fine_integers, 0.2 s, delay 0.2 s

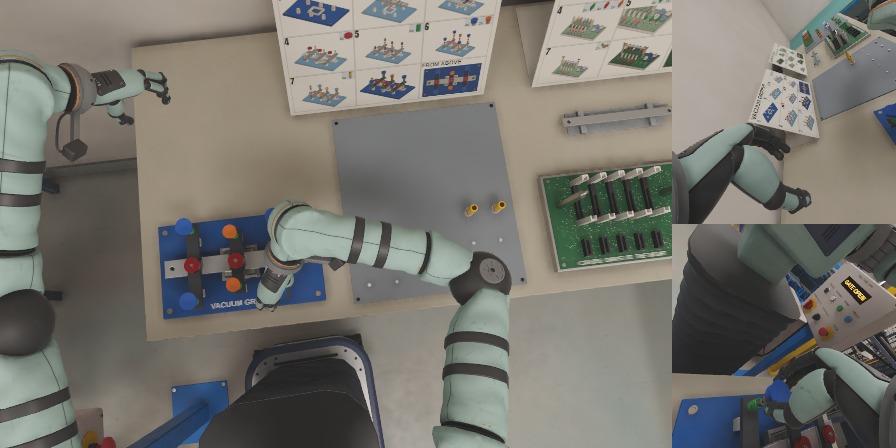R 361 -24 113, 0 0 -100, -71 71 0, 21, tips 13 22 104, 21 56 105, 4 56 105. L 662 123 296, 0 0 -100, -49 87 0, 50, tips 13 -8 105, 20 -71 106, 5 -71 106. Base. Camera 308 -125 1042, 17 -2 -99, -15 -99 0
36080,-2416,11327,-12015,29024,20,2148,1295,2197,10404,2060,5570,10510,446,5639,10475,66194,12278,29585,-7927,30367,-6,4999,1263,-806,10463,2034,-7063,10551,541,-7068,10565,0,0,0

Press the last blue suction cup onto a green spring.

36182,-2569,10193,-12007,29032,30,695,1576,4964,9305,1798,4045,10008,434,4221,9888,66204,12295,29579,-7926,30366,1,5002,1267,-783,10464,2032,-7118,10550,539,-7121,10566,3,4,0
